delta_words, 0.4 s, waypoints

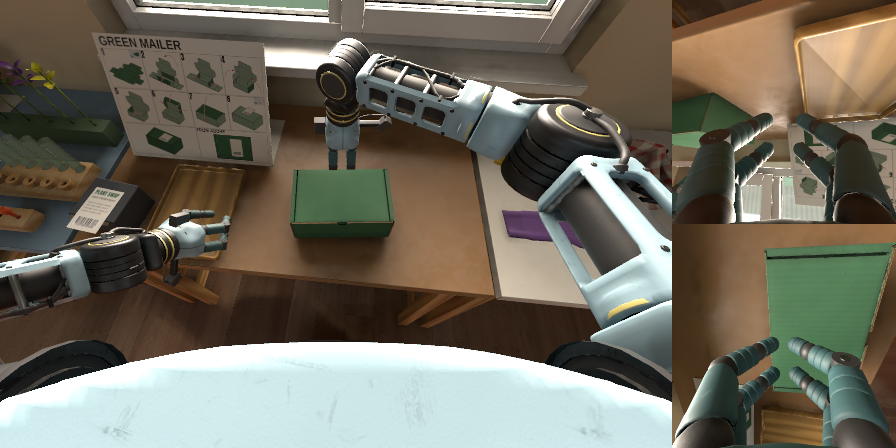R 13 480 419, 0 100 9, 1 9 -100, 8, tips 19 -12 130, 19 12 130, -19 13 130, -19 -13 130. L -259 527 276, 23 72 65, -94 0 33, 23, tips 18 20 131, 19 -19 131, -19 -19 131, -19 19 131. Base. Head 0 62. Camera 1412, 0 88 47, 100 0 0

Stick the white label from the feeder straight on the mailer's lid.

R right 14 up 7 away 47 tipaway 3 open 6t500497501i500503502m500501502r500498502 L left 67 up 9 near 26 tipaway 10 cw 10 tipleft 15 open 2t500501500i500498500m500498500r500501500 B500500500 E499500
